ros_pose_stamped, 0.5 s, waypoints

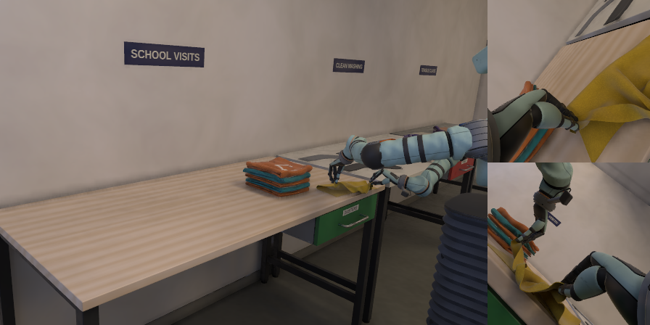R 547 -60 849, 81 20 -55, 55 9 83, 0, tips 12 33 105, 15 41 105, 2 38 106. L 634 100 859, 2 0 -100, -98 19 -2, 0, tips 12 -34 106, 17 -44 106, 4 -42 106. Base. Camera -283 1609 1336, 68 -69 -24, -71 -71 5
right_pose: {position: {x: 0.5471, y: -0.0598, z: 0.8491}, orientation: {x: 0.559, y: 0.681, z: 0.377, w: 0.284}}
right_gripper: {position: 0.0000}
right_thumb: {thumb_x: 0.0117, thumb_y: 0.0327, thumb_z: 0.1047}
right_index: {index_x: 0.0146, index_y: 0.0411, index_z: 0.1049}
right_middle: {middle_x: 0.0022, middle_y: 0.0381, middle_z: 0.1055}
left_pose: {position: {x: 0.6340, y: 0.0995, z: 0.8590}, orientation: {x: -0.638, y: 0.770, z: -0.007, w: 0.006}}
left_gripper: {position: 0.0000}
left_thumb: {thumb_x: 0.0119, thumb_y: -0.0344, thumb_z: 0.1056}
left_index: {index_x: 0.0170, index_y: -0.0437, index_z: 0.1058}
left_middle: {middle_x: 0.0038, middle_y: -0.0424, middle_z: 0.1057}
base: {forward: 0.0000, left: 0.0000, turn_left: 0.000}

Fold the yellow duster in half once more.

right_pose: {position: {x: 0.5712, y: -0.0922, z: 0.8784}, orientation: {x: 0.602, y: 0.710, z: 0.311, w: 0.193}}
right_thumb: {thumb_x: 0.0149, thumb_y: 0.0503, thumb_z: 0.0975}
right_index: {index_x: 0.0163, index_y: 0.0302, index_z: 0.1001}
right_middle: {middle_x: 0.0044, middle_y: 0.0318, middle_z: 0.1015}
left_pose: {position: {x: 0.6316, y: 0.0971, z: 0.8814}, orientation: {x: -0.661, y: 0.750, z: -0.012, w: 0.011}}
left_thumb: {thumb_x: 0.0147, thumb_y: -0.0587, thumb_z: 0.0971}
left_index: {index_x: 0.0165, index_y: -0.0310, index_z: 0.1007}
left_middle: {middle_x: 0.0037, middle_y: -0.0362, middle_z: 0.1025}
